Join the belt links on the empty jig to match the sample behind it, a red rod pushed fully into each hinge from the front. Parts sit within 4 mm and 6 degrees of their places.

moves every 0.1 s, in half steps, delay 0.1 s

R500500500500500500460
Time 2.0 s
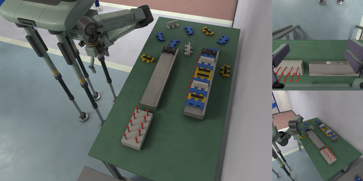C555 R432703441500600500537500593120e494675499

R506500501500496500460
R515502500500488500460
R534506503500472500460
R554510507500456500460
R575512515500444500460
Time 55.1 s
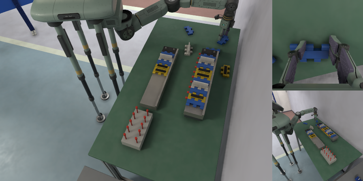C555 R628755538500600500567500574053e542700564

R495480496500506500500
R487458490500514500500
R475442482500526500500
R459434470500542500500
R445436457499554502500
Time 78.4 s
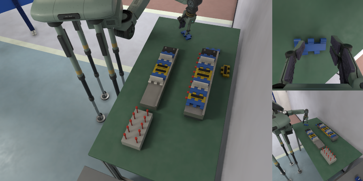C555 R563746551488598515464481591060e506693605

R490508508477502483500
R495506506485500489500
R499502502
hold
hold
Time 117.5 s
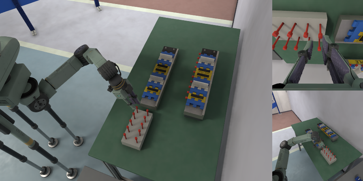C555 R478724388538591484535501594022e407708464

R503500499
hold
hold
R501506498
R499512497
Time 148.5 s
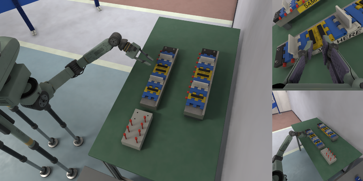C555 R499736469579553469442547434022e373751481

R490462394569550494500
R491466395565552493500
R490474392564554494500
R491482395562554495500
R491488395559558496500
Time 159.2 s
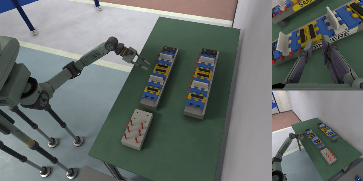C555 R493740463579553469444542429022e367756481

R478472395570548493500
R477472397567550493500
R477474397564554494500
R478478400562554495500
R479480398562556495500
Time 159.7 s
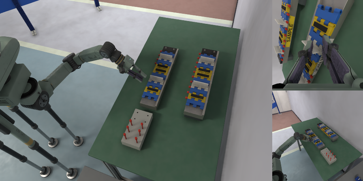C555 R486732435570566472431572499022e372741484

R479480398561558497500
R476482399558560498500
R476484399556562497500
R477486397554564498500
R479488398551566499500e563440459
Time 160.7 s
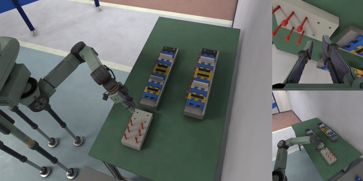C555 R474725380545588482511514598022e403704466

R487498443522540504500
R493498468513522501500
R497498488504510500500
hold
hold
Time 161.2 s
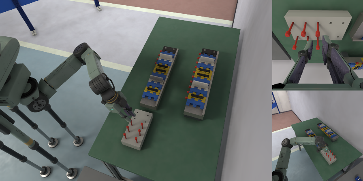C555 R471724369539591485537500593022e411698456

hold
R501506498
R501514498
R500522500
R502528501
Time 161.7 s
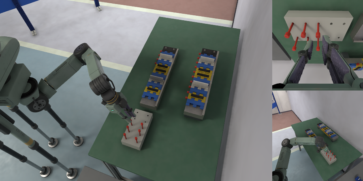C555 R471726369539591485536500593022e411699456

R500524500
R500516500
hold
hold
R500500500500500500485
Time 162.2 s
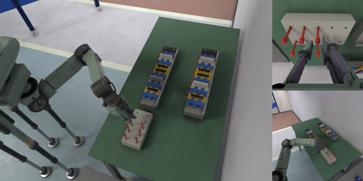C555 R471731369539591485536500593022e411701457

hold
hold
hold
hold
hold
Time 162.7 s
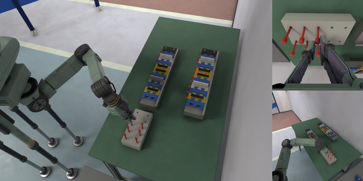C555 R471731369540591485536500593010e411701457

hold
R500500500500500500504
hold
hold
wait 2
R500484500
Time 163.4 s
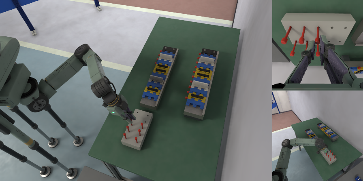C555 R471731369539591485536500593010e411701457

R500462500
R500428500
R500404504498498499500
R501412522491484500500
R501442545483468499500
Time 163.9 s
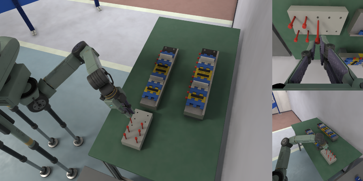C555 R471714370540590484534501594010e410694455

R505476571470450497500
R505502590461436498500e447544572
R506516597454432499500e442558572
R507518598452432500500
R506520602451432502500
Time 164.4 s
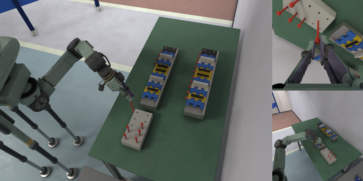C555 R473711392551583479483534593010e398699469

R506520602449432501500
R506522602446434502500
R507524600444438503500
R507526600441440504500
R506528602438440505500
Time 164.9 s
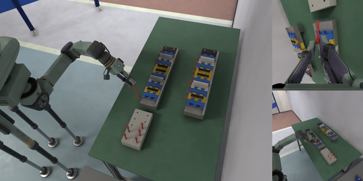C555 R475717419564573474438568540010e379718484

R504530601438444505500e439590514
R505532599438446505500e447588504
R507534598438448506500e453586496
R508536603433448507500e456580491
R506542602430452507500
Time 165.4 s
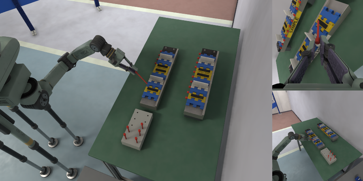C555 R477725447575560470434564462010e363741487

R505550599430456507500
R504562597430458507500
R504572588437464508500
R504572577444470507500
R503560554458478505500
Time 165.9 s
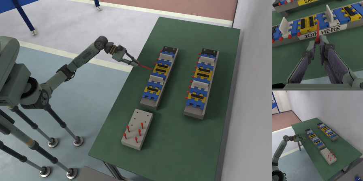C555 R478741473583545467455517412010e354762481

R501544536474486503500
R501526518488494503500
R501510507
R500504500500498500500
hold
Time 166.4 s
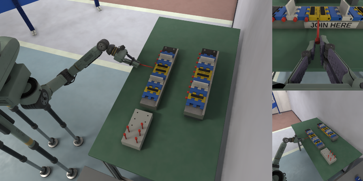C555 R478750480584542466463500407010e352770477

R500500500500500500500
hold
hold
R503500497497500501500
R506500496495498502500
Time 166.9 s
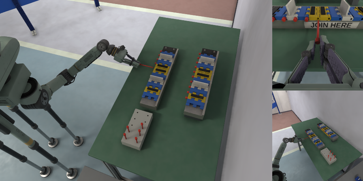C555 R478750480585541467463500407010e352770477

R511500496495496502500
R514500493495496502500
R519500491495498502500
R527500488
R538500485
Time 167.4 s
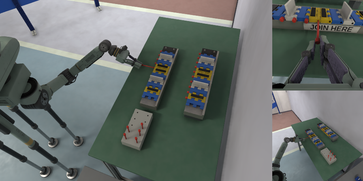C555 R482750478585542466465495406010e354769477

R548500482
R551500480
R551500480
R548500482
R545498483
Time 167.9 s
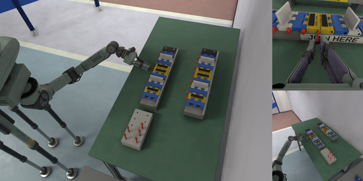C555 R495750473584542466465494406010e364766477

R533500486
R519500493
R508500497
R503500497
hold
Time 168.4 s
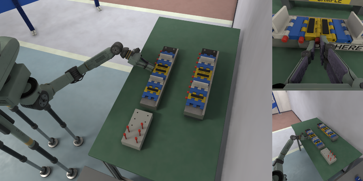C555 R501750471584542466465494406010e369763477

hold
R501500498
R501500498500500500511
R500500500
hold
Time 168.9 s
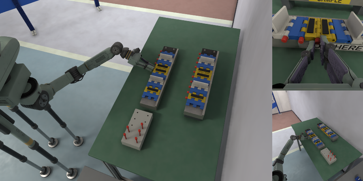C555 R501750470585542466466494406012e369763477

hold
hold
hold
R490496502
R478490505503500499500
R467478500510504498500
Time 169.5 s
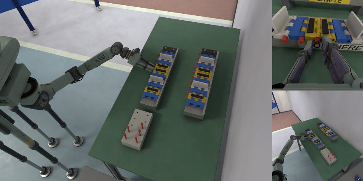C555 R500750471584542466466494406022e368764477

R465468486521510497500
R474462455540520494500
R484460429558530494500
R490460412567538493500
R494460404570542493500
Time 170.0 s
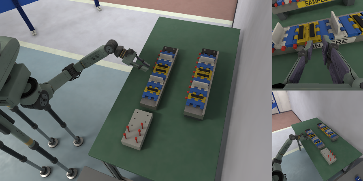C555 R493742464583546468456518412022e365758480

R493464400572546492500
R494470403570546493500
R494474403567550493500
R493476402564552494500
R494480404562552495500
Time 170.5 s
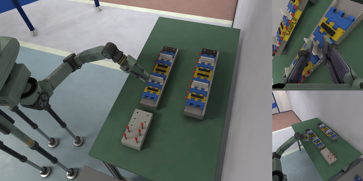C555 R491732436573562471432568473022e374739484

R494482404562556495500
R494486404559558496500e559432477
R494488403557558496500e562434467
R493488400557562496500e562434461
R493488402556564497500e564436452
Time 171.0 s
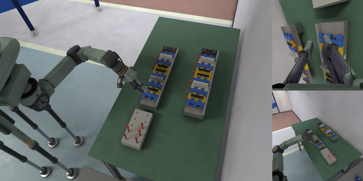C555 R489727409562575475442565549022e389719479

R493490402553566500500
R494492404550566501500
R494494404547568499500
R493496406544568500500
R493496411541566501500
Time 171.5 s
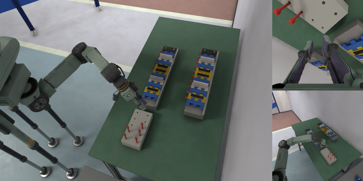C555 R487725383549585481490527596022e406703463

R495496421534560503500
R496496443523544502500
R498498466515526500500
R500500487
R500500496
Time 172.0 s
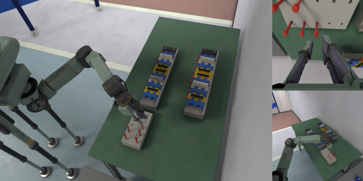C555 R486724365539591485535500594022e416696448

hold
hold
R500506500
R500512500
R500522500500502500500
R500528500
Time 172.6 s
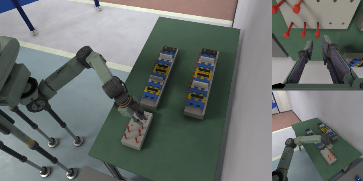C555 R485725364539591485536500593022e416696447

R500524500500500500500
R500516500
hold
R500502500
R500500500500500500486
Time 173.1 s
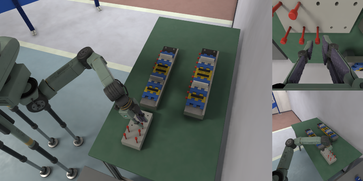C555 R485730364539591485537500593021e416699449

hold
hold
hold
hold
hold
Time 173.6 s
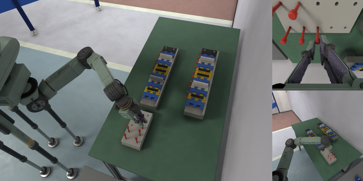C555 R485730364539591485537500593011e416699449

R500500500500500500496
R500500500500500500504
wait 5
R500484500
R500462500
R500430500
R500408504500498500500e498462481
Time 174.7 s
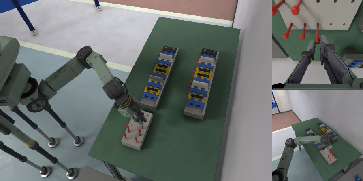C555 R485727364539591484537500593010e416697448

R498410514494488499500
R496430531487476499500
R495464557477458498500
R493494578466442497500
R492512589459436499500
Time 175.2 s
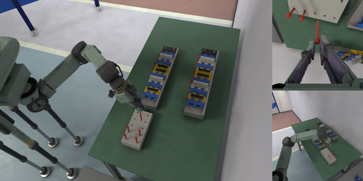C555 R485707373545588483513513598010e412690450

R492518589456436500500
R491520591453436501500
R489520594451436502500
R489522594448436502500e435566565
R491524591448440502500
